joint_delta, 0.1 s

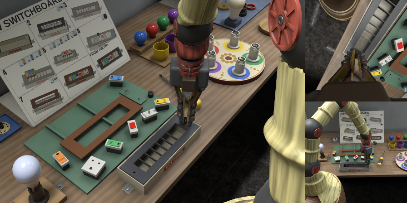R joints 36 18 37 99 1 25 -165, 433 -293 852, 0 0 -100, 79 61 1, 8. Torso joints 248. Camera 27 243 1533, 51 -52 -68, -72 -69 -1

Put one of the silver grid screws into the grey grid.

R501502502500500497499498
